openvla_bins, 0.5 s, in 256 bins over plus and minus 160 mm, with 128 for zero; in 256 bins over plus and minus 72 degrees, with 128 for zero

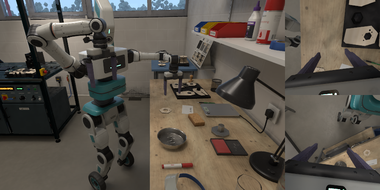R -190 -70 864, 2 91 41, 62 -33 72, 128. L 232 -18 1337, 3 91 42, 97 -13 21, 105. Base. Camera 592, -2 -91 -41

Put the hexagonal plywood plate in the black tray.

128 128 128 128 128 128 255 87 168 45 128 118 123 209 128 128 128
